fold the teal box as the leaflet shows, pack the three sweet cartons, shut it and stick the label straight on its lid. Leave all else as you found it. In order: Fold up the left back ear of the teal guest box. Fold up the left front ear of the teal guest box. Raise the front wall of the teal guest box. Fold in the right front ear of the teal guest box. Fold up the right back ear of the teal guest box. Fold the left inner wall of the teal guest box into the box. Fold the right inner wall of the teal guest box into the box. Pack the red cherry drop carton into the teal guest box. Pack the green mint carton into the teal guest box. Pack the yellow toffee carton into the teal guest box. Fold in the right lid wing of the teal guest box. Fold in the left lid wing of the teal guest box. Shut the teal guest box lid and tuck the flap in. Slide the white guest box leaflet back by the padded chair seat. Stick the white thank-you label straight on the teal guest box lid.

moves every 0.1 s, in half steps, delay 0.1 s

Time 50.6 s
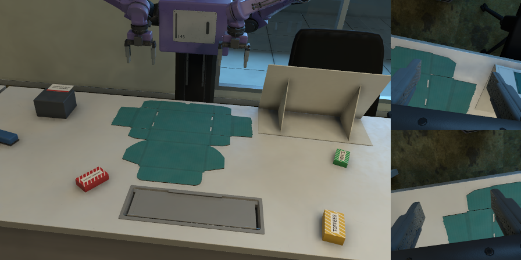C533 R451647603500600500600500492094e389578658 L546643593500600500600500492094e616573636

hold
L500500498
L500500492496498501500
L499502480490496501500
L499502463480492501500
L497502447472490503500
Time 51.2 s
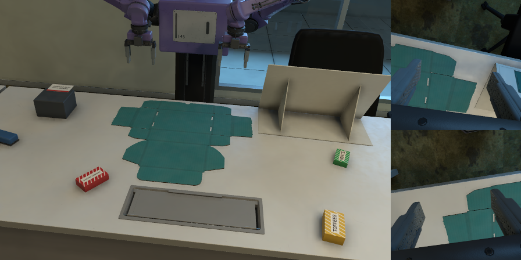C533 R451647603500600500600500492094e389578658 L546643592500600498600500493094e616573636

L493500434464486505500
L490494420457486509500
L483486407450484515500
L474476399443486521500
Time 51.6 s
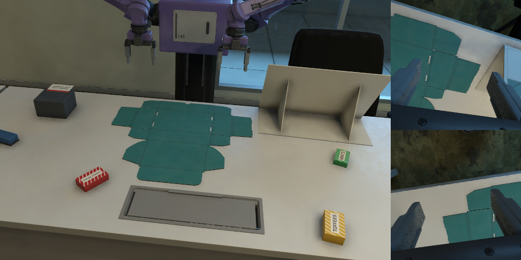C533 R451647603500600500600500492094e389578658 L545643581498598478600502500094e616573636

L466464397439488528500
L452450401437494535500
L440438410438500540500e505510497
L426428426440508546500e503506495
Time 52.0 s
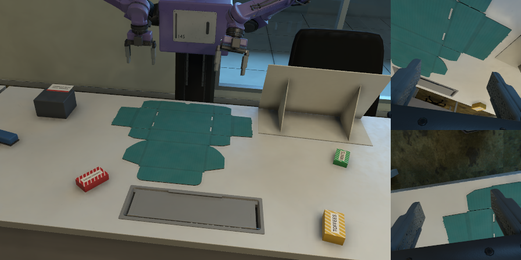C533 R451647603500600500600500492094e389578658 L539637563487583446598518505094e617575635

L412424446445518553500e503506497
L399422474454530555500e505510495
L391428503464542554500e507514494
L391434534474552552500e507514496
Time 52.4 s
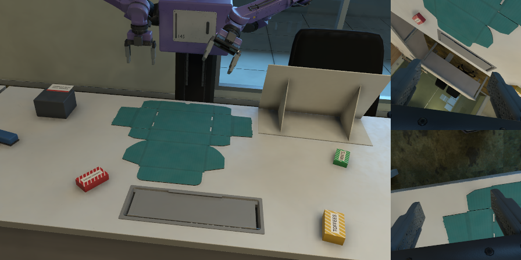C533 R451647603500600500600500492094e389578658 L525625552461553425588546487094e617575634

L396444561485560547500e510516498
L406458586497566538500e512516499
L423480602508568525500e514518498
L444506613517568510500e515518500
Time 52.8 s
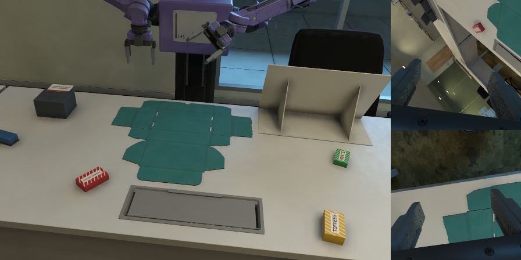C533 R451647603500600500600500492094e389578658 L504614563422528444558566453094e619578633

L467534616523564494500e513518501
L495562611529558476500e513516501
L521584598531548461500e510516499
L545598579530536449500e510514499
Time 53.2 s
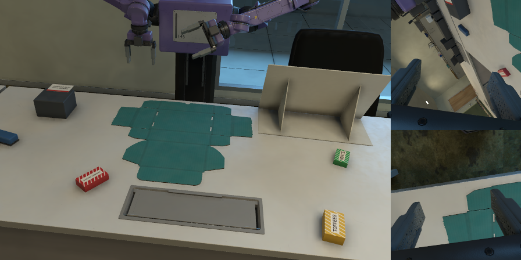C533 R451648603500600500600500492094e389578658 L499618580409534476542571444094e620580633

L567608559526522440500e508514500
L586608536520510433500e508512500
L600602514515498430500e506510500
L611588490509488430500e507510502
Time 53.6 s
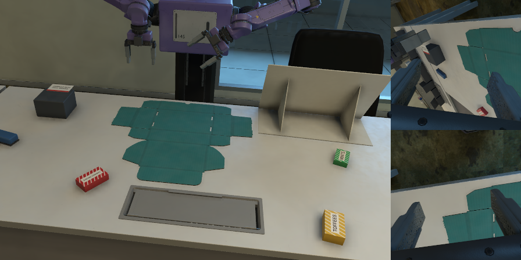C533 R451647603500600500600500492094e389578657 L511638592427568499559562448094e623583634

L620572469502478434500e507510504
L623554456496470437500e510512506
L623538448494464444500e512512507
L618524445490462451500e513512509
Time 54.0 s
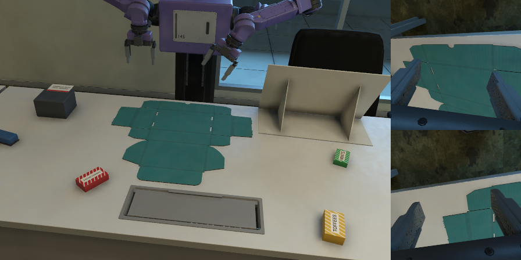C533 R451647603500600500600500492094e389578658 L529650588455589494581538456094e624585635

L608514448487464458500e511510510
L595506453487468464500e510510508
L579500461488472470500e508508506
L562498470490476478500e505506505
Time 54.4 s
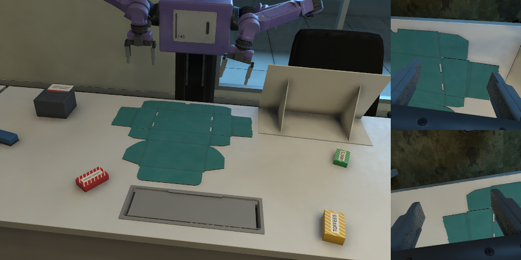C533 R451647603500600500600500492094e389578658 L548653579482597481596512474094e627588636

L544498478492482485500e503504503
L528498487496490491500e502500501
hold
hold
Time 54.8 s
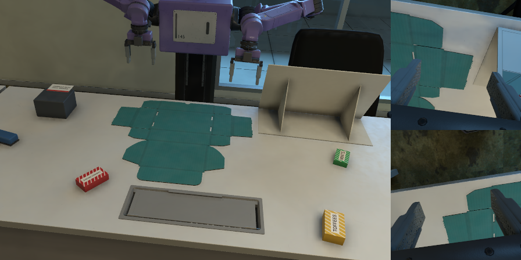C533 R451647603500600500600500492094e389577657 L558653574496597475599501486094e628589637

hold
R526516473500500492484 L510500483500500500469
R553534447498500482469 L520500464500500500460
R572548426496502476500 L528502449500500500460
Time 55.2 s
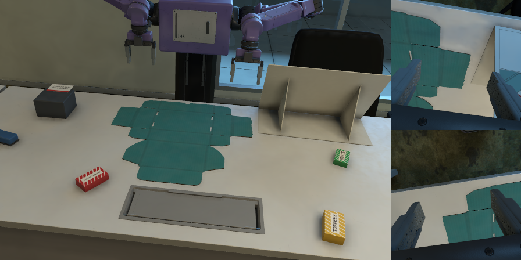C533 R452648603501600500600499492093e389577656 L558653574496597474599500486092e628589637

R576550419496502474484e530522424 L529506445500500500460
R576550419496502474500e532530424 L529504451500500498460
R577548421495500472484e533536426 L528500458498500499477
R577548421495500472500e534538430 L531500467
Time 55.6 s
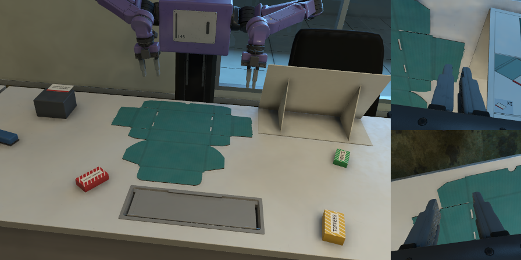C533 R467658587517599498598483491034e397581640 L564653564496597475599500486000e626589634

R576548419495502472485e536542431 L535500477
R577548421495502472500e537548435 L538500486
R577548421494502475484e538554439 L539500492
R575548421494502475500 L548500492
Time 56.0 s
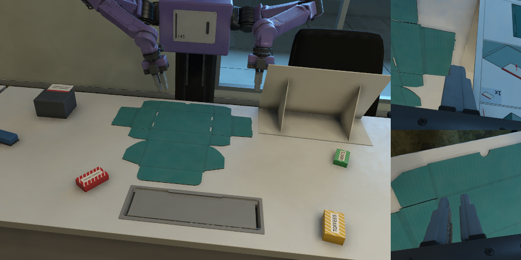C533 R480666573532595496594467491002e404589627 L570653560496596474599500486000e629592636

R572544424494502475500 L558500492
R550530446497502480500 L565500490
R526514473 L570500491
L572500492
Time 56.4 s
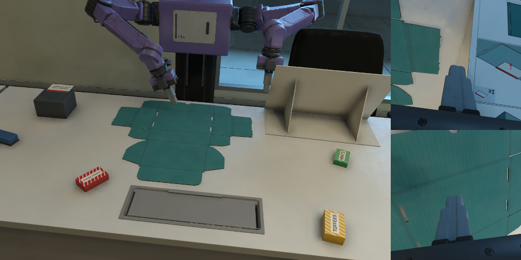C533 R490673562544590494589456491000e409596621 L578653558496596474599500486000e631595639

L570498492
R500500500498500500500 L572498490
L570500491
L572502490
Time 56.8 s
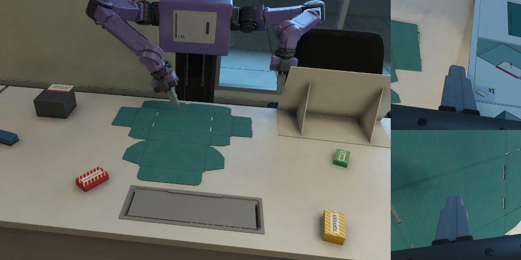C533 R491673561545589493589455491000e409597620 L592653556496596474599500486000e635600645

L570500492
R500500500 L570500491
L566500492
L558500492
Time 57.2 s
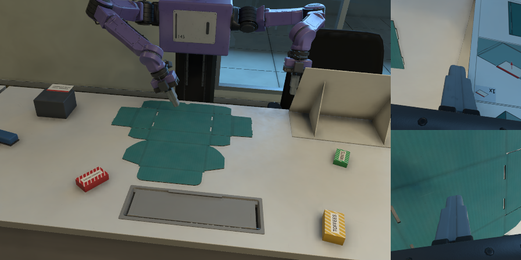C533 R491673561545589493589455491000e409597620 L603653555496596474599500485000e637603647

L546500494
L528500497
L514500498
hold
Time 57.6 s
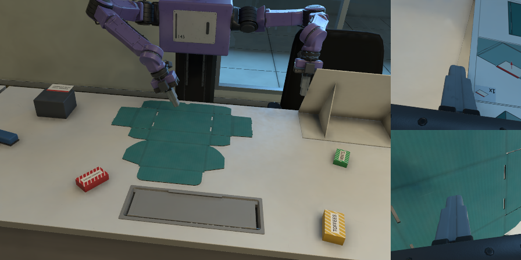C533 R491673561545589493589455491000e409597620 L612653553496596474599500486000e637605648

hold
hold
L470500504e498500492
L441504505502500500500
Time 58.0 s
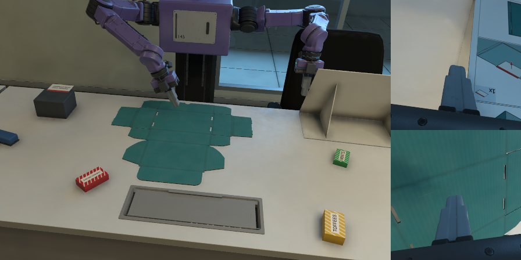C533 R491673561545589493589455491000e409597620 L612653554497596474599500486000e637605648

L412512495506500499500
L402524481508498500500
L396536471512498499500
L394544463512498499500
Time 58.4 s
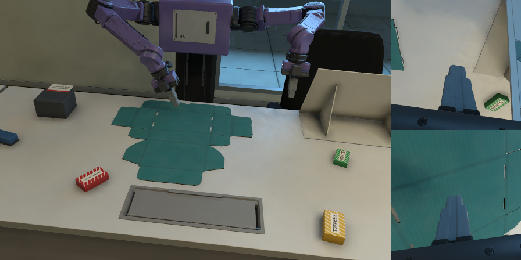C533 R491673561545589493589455491000e409597620 L598656552497597477599499486000e635600643

L393546461514498498500e428464405
L393546459514498498500e423478406
L391544460515498500500
L391544460513498501500
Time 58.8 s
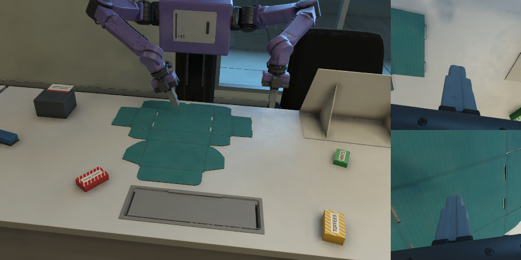C533 R491673561545589493589455491000e409597620 L579664545499599486599499488000e622593626

L391544460513498501500
L391544460512498499500
L391544460512498499500e393530426
L398542462512498499500e395540436
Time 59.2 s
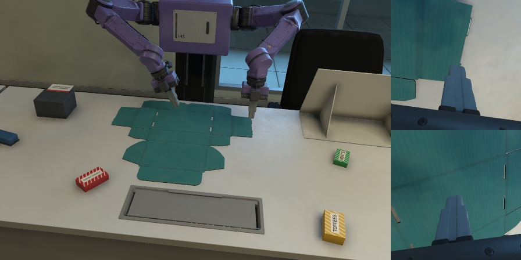C533 R491673561545589493589455491000e409597620 L560672539500600495599499489000e605592611

L430530475508498500500
L464514487
hold
hold
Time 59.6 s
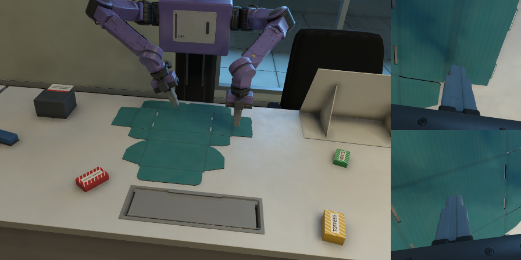C533 R491673561545589493589455491000e409597620 L548677535501600500599499490000e590598603

hold
hold
hold
L502498500
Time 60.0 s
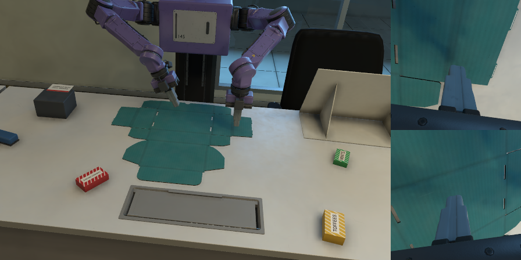C533 R491673561545589493589455491000e409597620 L548677534500600500599500490000e590598603

hold
hold
L502500500
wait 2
R500494500 L500496500
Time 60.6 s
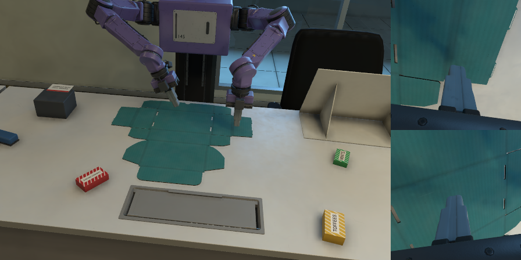C533 R491673561545589493589455491000e409597620 L548677534500600500599500490000e591598603

R500482500e498484500 L500482500e500484500
R500466500e498468500 L500466500e500468498
R500456500e500456500 L500456500e500456498
R500460502e500460500 L500460502e498460499
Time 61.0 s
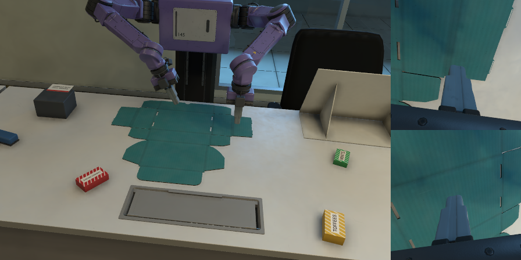C533 R491668561545589493589455491000e409593620 L548672534500600500599500490000e591593603

R500476500e500474500 L500476500e498474499
R500490500
hold
hold
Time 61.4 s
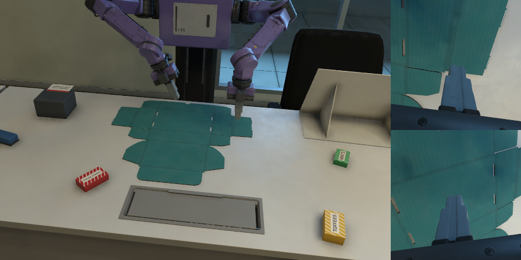C533 R491665561545589493589455491000e409589620 L548669534500600500599500490000e590590603

hold
hold
B507500500
B521500500
B535500499
